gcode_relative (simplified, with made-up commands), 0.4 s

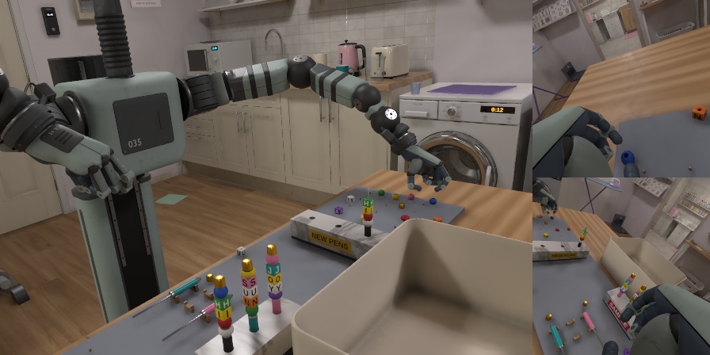R 470 -272 222, -14 32 -94, 91 41 0, 16, tips 14 19 90, 14 59 92, 5 36 63, -8 34 55. L 656 388 39, 20 -38 -90, -88 -47 1, 16, tips 14 -20 90, 14 -59 92, 5 -37 62, -8 -34 55. Base. Camera 1002 -510 410, -66 68 -32, 74 67 -8

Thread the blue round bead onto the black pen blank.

T2 G91 G1 X-0.6 Y11.6 Z-3.4 A-0.1 B0.1 C1.3 S15.6
